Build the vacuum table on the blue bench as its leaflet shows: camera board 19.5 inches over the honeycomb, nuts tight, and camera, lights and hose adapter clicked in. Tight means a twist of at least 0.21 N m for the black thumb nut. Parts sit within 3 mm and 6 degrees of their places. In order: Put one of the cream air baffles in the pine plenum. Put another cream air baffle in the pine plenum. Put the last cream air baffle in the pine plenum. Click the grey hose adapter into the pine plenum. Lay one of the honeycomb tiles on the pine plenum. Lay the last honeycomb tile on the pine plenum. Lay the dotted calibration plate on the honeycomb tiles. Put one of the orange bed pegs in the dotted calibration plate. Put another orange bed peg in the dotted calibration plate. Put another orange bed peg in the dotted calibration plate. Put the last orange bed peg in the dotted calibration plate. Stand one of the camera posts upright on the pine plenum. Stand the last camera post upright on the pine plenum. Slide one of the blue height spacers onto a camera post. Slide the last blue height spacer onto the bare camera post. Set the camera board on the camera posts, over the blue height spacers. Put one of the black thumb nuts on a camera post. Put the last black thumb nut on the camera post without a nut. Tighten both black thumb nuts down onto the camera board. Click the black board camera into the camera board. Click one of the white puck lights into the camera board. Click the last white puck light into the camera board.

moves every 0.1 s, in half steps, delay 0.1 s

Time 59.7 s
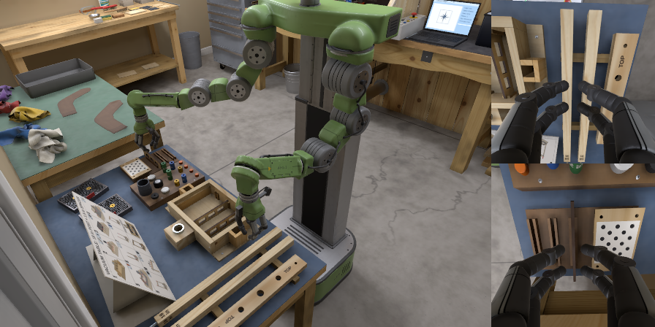C537 R369727595500600500424500436022t518481646i518519647m482519646r482481647e445654582 L491713438500600500565500424012t518514647i518486646m482486646r482514646e551672481

R500548500
R500544500
R502538501
R503530500
R503516500
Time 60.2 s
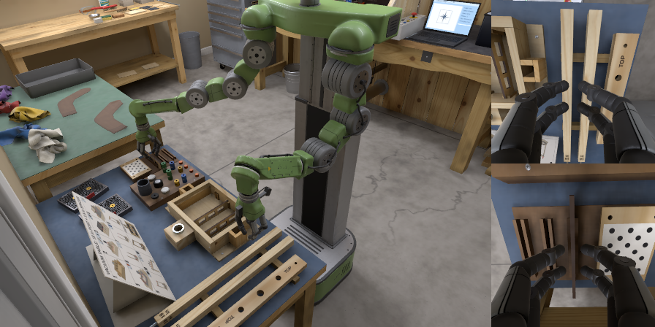C537 R369739595501600500424500435022t518481646i518519647m482519646r482481647e442656583 L491713438500600500565500424012t518514647i518486646m482486646r482514646e551672481

hold
hold
hold
Rt500504500i500495500m500495500r500505500
hold
Rt500504500i500495500r500505500
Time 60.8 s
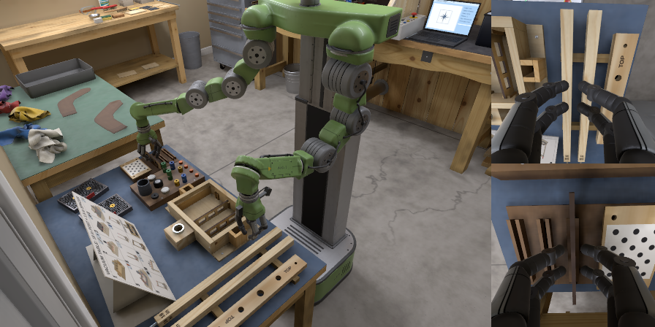C537 R369741595500600500424500435021t518482646i518518647m482518646r482481647e442656583 L491713438500600500565500424012t518514647i518486646m482486646r482514646e551672481

Rt500504500i500495500m500495500r500505500
Rt500504500i500495500m500495500r500505500
Rt500504500i500495500m500495500r500505500
Rt500504500i500495500m500495500r500505500
Rt500504500i500495500m500495500r500505500
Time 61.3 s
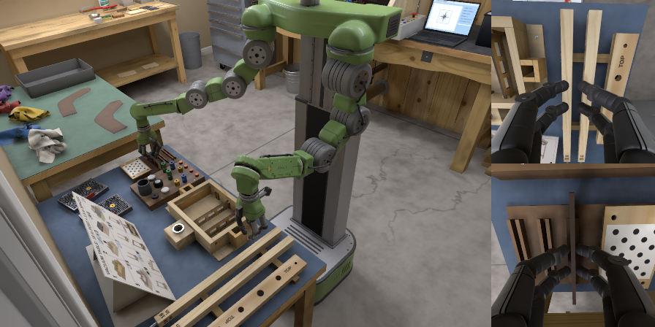C537 R369741595500600500424500435006t518489646i518511647m482511647r482489647e442656583 L491713438500600500565500424012t518514647i518486646m482486646r482514646e551672481

Rt500502501i500499500m500499500r500501500
Rt500505497i500490495m500490495r500511495
Rt500512493i500480489m500481489r500520489
Rt500517490i500473484m500474484r500527484
R503484500i500475486m500475486r500526485e504508498 Le498498499
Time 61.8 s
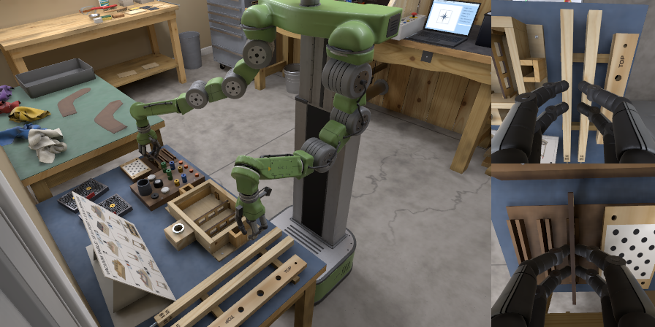C537 R369741595500600500424500435001t518491646i518508646m482508646r482491647e442656583 L491713438500600500565500424012t518514647i518486646m482486646r482514646e551672481

R503464500m500476487r500525486
R504440498
R504416498
R515408478499492502500
R534414448495480503500
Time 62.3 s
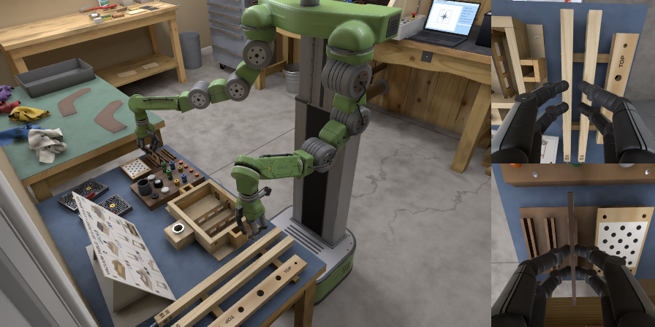C537 R369729595499600500424500435000t518492646i518508646m482508646r482492646e445656582 L491713438500600500565500424012t518514647i518486646m482486646r482514646e551671481

R553440422492468504500e558522470
R563472402491460505500e566534466
R570494394488456506500e569536465
R571500393488454506500
R568500393486454504500
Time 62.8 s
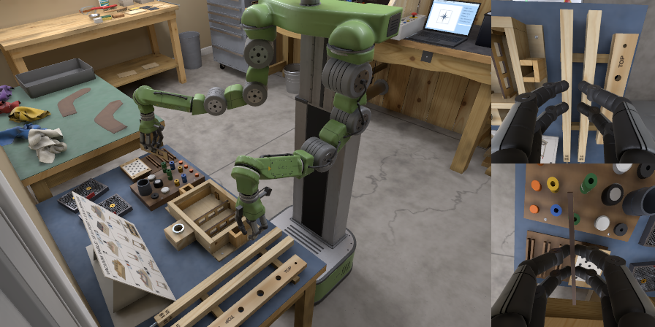C537 R382716573494600492447491416000t518492646i518508646m482508646r482492646e462663574 L491713437500600500565500424012t518514647i518486646m482486646r482514646e551671481

R568500393486454502500
R569500391486454502500
R568500390484456500500
R569500391484456500500
R571500393486456499500
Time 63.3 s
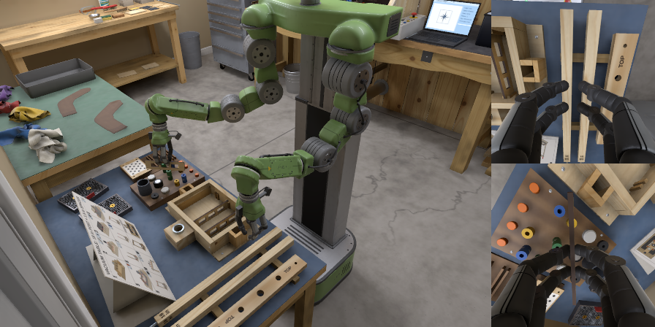C537 R400716544496598479487479403000t518492646i518508646m482508646r482492646e478668567 L491713438500600500565500424012t518514647i518486646m482486646r482514646e551671481

R579500399485458496500
R588502409485460496500
R598504420487464497500e545514498
R604508432488466496500e547516502
R588524448491472495500e539520506 Le498498499
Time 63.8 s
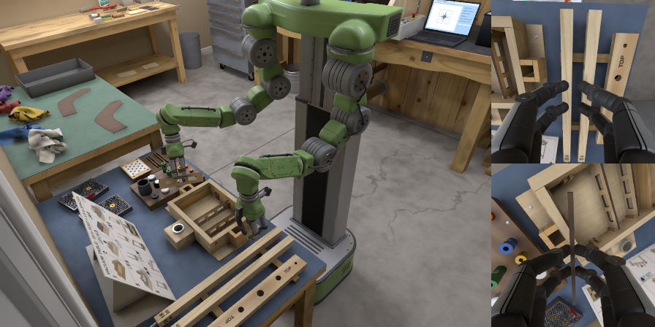C537 R423716517507595469523468408000t518492646i518508646m482508646r482492646e489670565 L491713437500600500565500424012t518514647i518486646m482486646r482514646e551671481

R559550465493482497500
R532562482495490496500
R513552493
R503532500
R502512501
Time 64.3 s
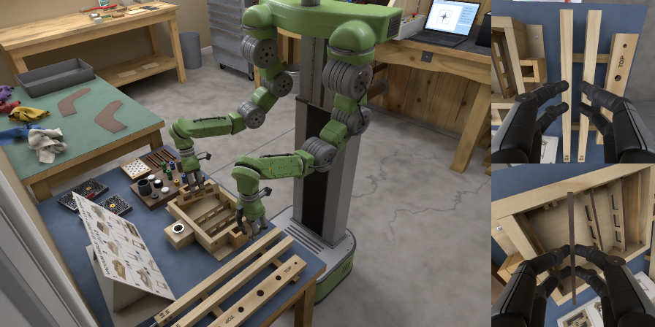C537 R437727509515593466535463414000t518492646i518508646m482508646r482492646e496676566 L491713437500600500565500424012t518514647i518486646m482486646r482514646e551671481

R503502503
hold
hold
hold
hold
hold
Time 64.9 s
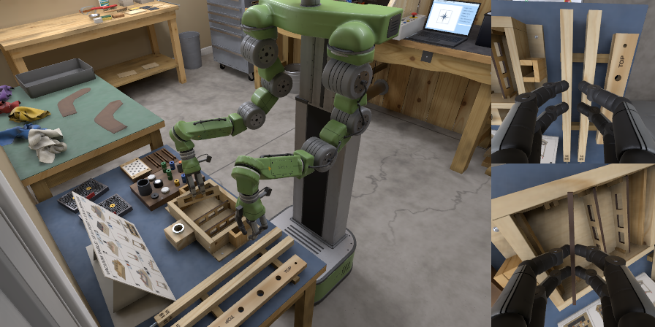C537 R437730509515593466535463414000t518492646i518508646m482508646r482492646e496676566 L491713437500600500565500424012t518514647i518486646m482486646r482514646e551671481

hold
R497500500500488500500
R496502499501476498500
R496502499501470498500
R497502497500470500500
R498502499500472500500
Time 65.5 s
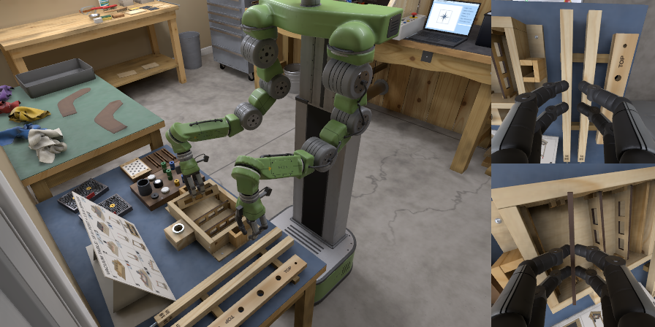C537 R436731509520593469547463420000t518492646i518508646m482508646r482492646e492676564 L491713437500600500565500424012t518514647i518486646m482486646r482514646e551671481

R500502500500478500500
R500504500500488500500
R502506501
R502506501
R502506501
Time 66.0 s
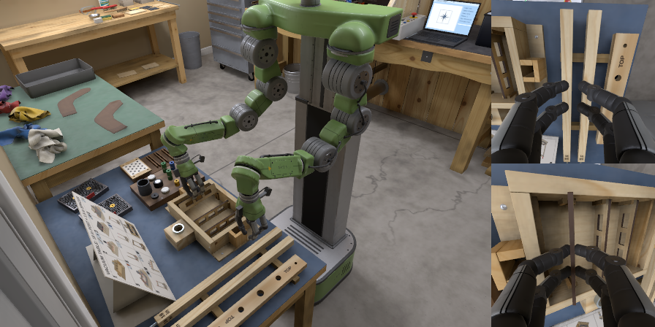C537 R436732508526593472559462429000t518492646i518508646m482508646r482492646e488675562 L491713437500600500565500424012t518514647i518486646m482486646r482514646e551671481

hold
R499500504i500477487
R498500506
R498500506502500501500
R500498503505500504500
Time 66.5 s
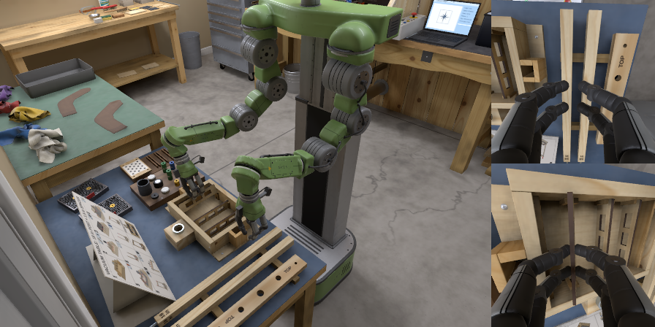C537 R435733509525593472559462429000t518491646i518508646m482508646r482492646e488676562 L491713437500600500565500424012t518514647i518486646m482486646r482514646e551671481

R503498500508500509500
R507498495516500515500
R509498492523500519500
R510500490523500519500
R509500492521500519500
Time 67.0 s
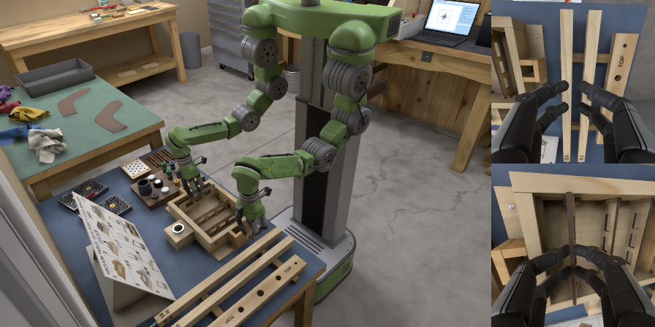C537 R436733508516597484563477426000t518491646i518507645m482508646r482492646e490676561 L491713437500600500565500424012t518514647i518486646m482486646r482514646e551671481

R511502493519500515500
R511504493516500513500
R509506495511500509500
R508508496507500508500
R507506498i500478488r500526485
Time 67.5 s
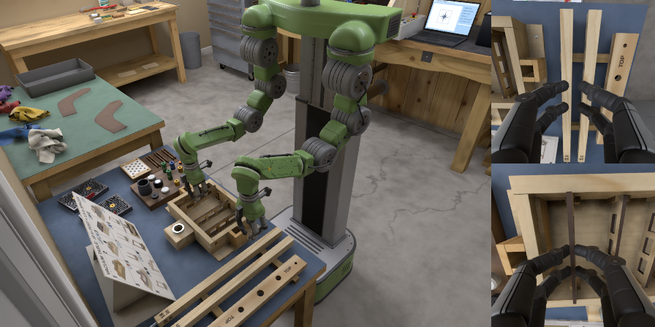C537 R437733506503600500564498424000t518491646i518507645m482508646r482492646e493676558 L491713437500600500565500424012t518514647i518486646m482486646r482514646e551671481

hold
hold
R504494501i500479489
R504484501497500497500
R500484503491500492500
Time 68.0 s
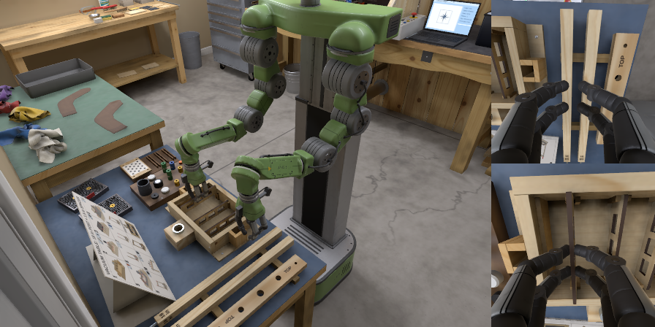C537 R437733506501600501565500424000t518491646i518507645m482508646r482492646e493676558 L491713437500600500565500424012t518514647i518486646m482486646r482514646e551671481

R496492505484500487500
R497498507483500486500
R494498508483500486500
R495498506484500485500
R497498507484500485500
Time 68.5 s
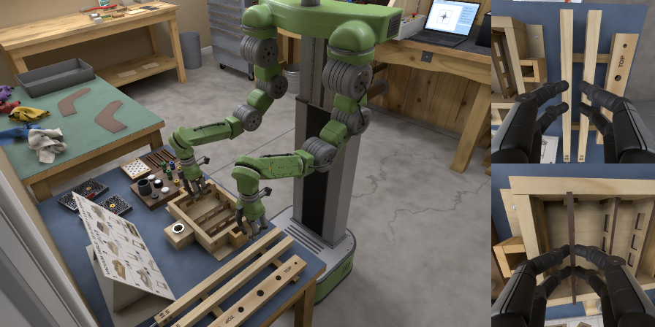C537 R437731507513598487563482425000t518491646i518507646m482508646r482492646e492675560 L491713437500600500565500424012t518514647i518486646m482486646r482514646e551671481

R497498507483500486500
R497498507483500486500
R498498506488500490500
R499498504491500492500
R500500503
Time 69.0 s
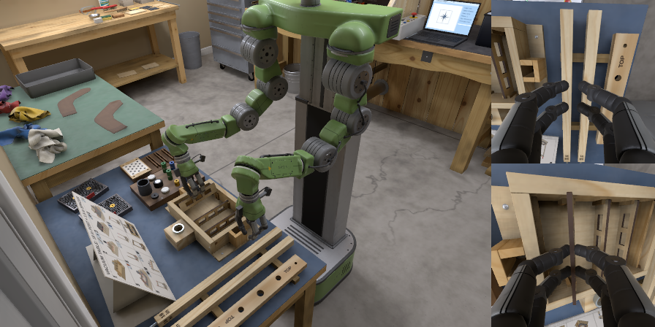C537 R436731508524593474560464429000t518491646i518507646m482508646r482492646e489675561 L491713437500600500565500424012t518514647i518486646m482486646r482514646e551671481

hold
R502498501
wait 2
R502500501
R502502501
R502504501500502500500
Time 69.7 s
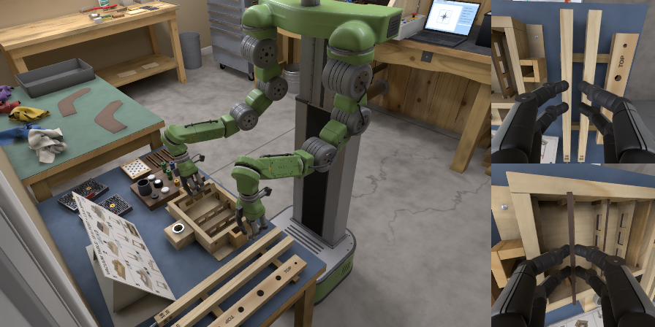C537 R436731508525593472560463429000t518491646i518507646m482508646r482492646e488675562 L491713437500600500565500424012t518514647i518486646m482486646r482514646e551671481

R502506501
R502506501
R502506501
R500504503
R499502504
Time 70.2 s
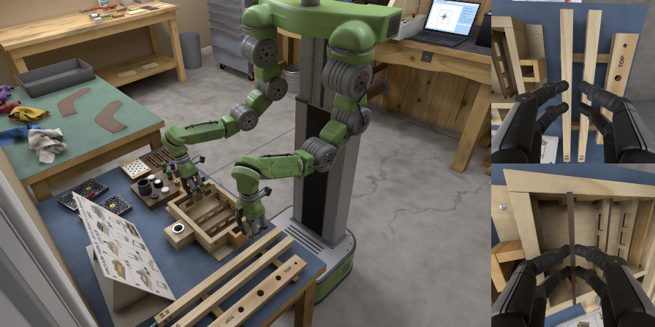C537 R436733508525593472559463429000t518491646i518507646m482508646r482492646e488675562 L491713437500600500565500424012t518514647i518486646m482486646r482514646e551671481

R498500506
hold
R500498503505500504500
R503498500511500509500
R507498495516500515500
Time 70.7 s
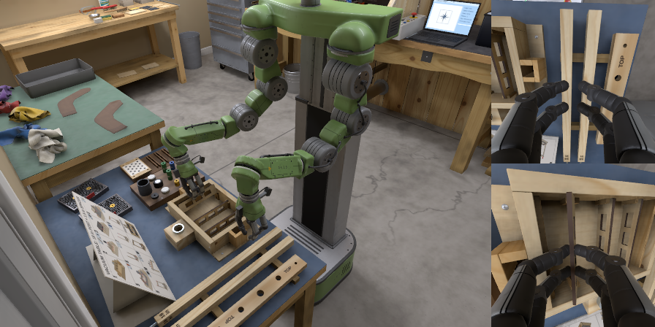C537 R435733509524593473559464428000t518491646i518507646m482508646r482492646e488675562 L491713437500600500565500424012t518514647i518486646m482486646r482514646e551671481

R508498493521500519500
R509498492523500519500t500517491i500479490m500477488
R509500492522500518500
R509502492519500515500
R510504490516500513500
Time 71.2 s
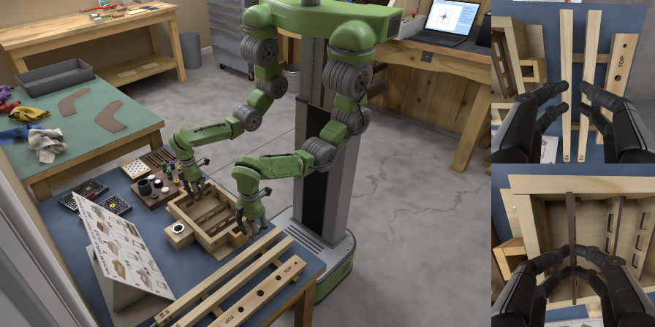C537 R436733507509599491563488424000t518491646i518507646m482508646r482492646e492676560 L491713437500600500565500424012t518514647i518486646m482486646r482514646e551671481

R509504492511500512500
R507504495507500508500
hold
R501500498502500501500
R500498500
